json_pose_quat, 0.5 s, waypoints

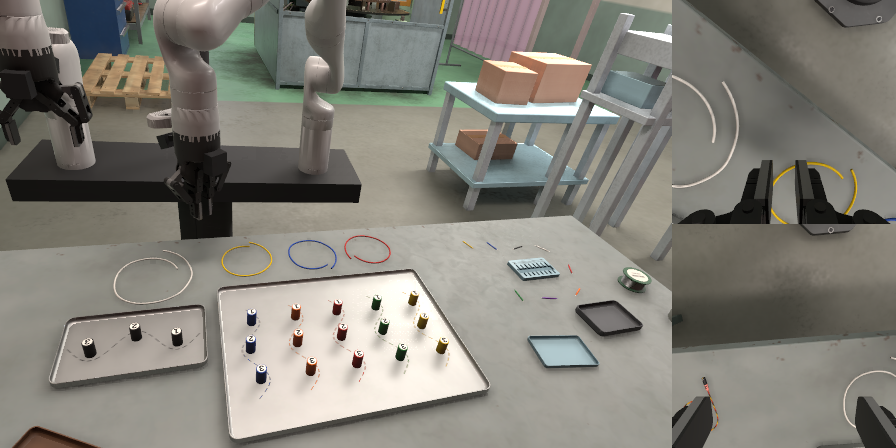R 501 -210 204, 0 0 -100, 0 100 0, 85. L 545 35 103, -1 0 -100, -69 72 1, 14. Camera 1249 96 529, -81 23 -54, 19 97 12
{"right": {"position": [0.501, -0.210, 0.204], "rotation": [0.000, 0.000, -1.000, 0.000], "gripper": 0.085}, "left": {"position": [0.545, 0.035, 0.103], "rotation": [0.002, 0.372, -0.928, -0.003], "gripper": 0.014}}

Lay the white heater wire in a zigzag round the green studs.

{"left": {"position": [0.556, -0.023, 0.064], "rotation": [0.001, 0.510, -0.860, -0.001]}}
